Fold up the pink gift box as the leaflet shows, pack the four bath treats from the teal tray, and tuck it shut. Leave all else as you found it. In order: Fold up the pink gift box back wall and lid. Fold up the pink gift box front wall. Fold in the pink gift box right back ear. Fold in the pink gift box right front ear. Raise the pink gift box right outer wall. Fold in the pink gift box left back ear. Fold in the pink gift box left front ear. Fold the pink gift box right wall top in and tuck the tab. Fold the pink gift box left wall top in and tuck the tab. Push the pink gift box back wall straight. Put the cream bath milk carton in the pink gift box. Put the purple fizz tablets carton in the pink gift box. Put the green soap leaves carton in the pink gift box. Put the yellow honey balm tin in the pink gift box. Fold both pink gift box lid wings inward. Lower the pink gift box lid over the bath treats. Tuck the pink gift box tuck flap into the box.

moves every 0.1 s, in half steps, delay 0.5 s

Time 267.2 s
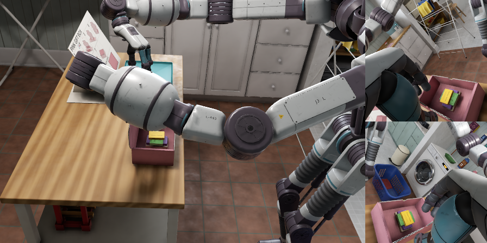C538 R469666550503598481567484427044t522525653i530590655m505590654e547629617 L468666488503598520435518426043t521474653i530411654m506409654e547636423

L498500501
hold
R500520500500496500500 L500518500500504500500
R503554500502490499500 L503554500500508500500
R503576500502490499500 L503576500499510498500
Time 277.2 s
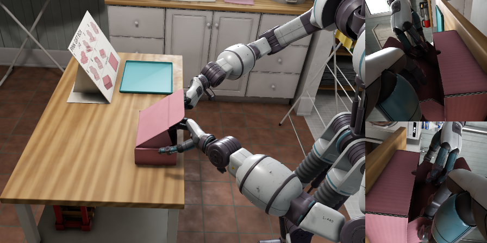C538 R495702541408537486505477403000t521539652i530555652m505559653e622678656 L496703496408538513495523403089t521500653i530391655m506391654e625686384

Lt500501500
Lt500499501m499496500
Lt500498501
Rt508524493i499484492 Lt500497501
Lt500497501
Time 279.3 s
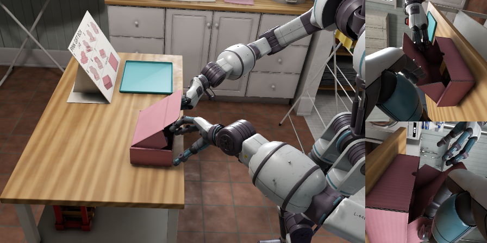C538 R495702541408537486505477403000t520540652i529556653m505560654e622678656 L505689472429571503506511401113t521509653i530375655m506375654e620660365

L467478505495488467500
L466478506495488467500
L464482510494486468500
L463488516492486467500
L463500527491484471500
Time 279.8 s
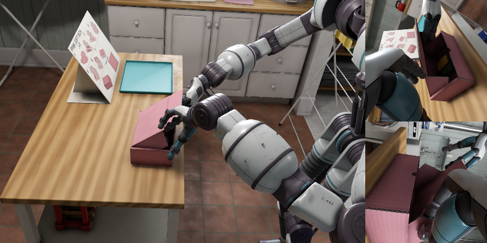C538 R496702541408537486505477403000t520540652i529556652m505561654e622678656 L498683472454589494519503402113t521509653i530375655m506375654e601660374

L460512540486480475500
L461526553483478478500
L459532562483478480500
L460534567481478482500
L461532568480478483500
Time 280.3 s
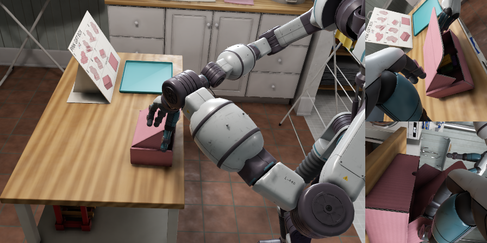C538 R496702541408537486505477403000t520540652i529556653m505561654e622678656 L490679474484598486530491405113t521509653i530375655m506375654e580656387

L462530570480478483500
L464530571481478484500
L465528573481478484500
L464526574483480483500
Rt510522493m501493497 L472532562485484486500
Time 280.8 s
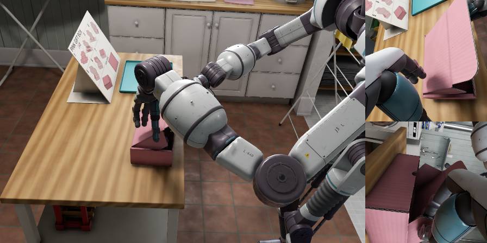C538 R496702541408537486505477403000t520540652i529556653m505561654e622678656 L480686489509595470544469416113t521509653i530375655m506375654e561655411

L487546537492490494500
L503552516498494501500
L514544501505496506500
L515526495505496506500
hold
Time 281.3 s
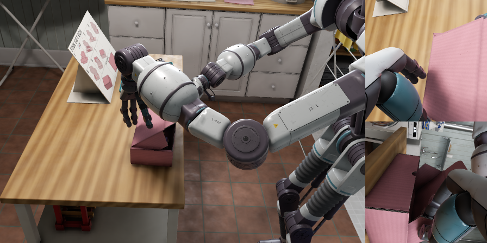C538 R496702541408537486505477403000t520540652i529556653m505561654e622678656 L472693507533585459552448432113t521509653i530375655m506375654e548650439

Li501502500
L501504502
hold
Rt505511497i500491496m500497498 Li502501501
Rt500501500i500501500m500499500
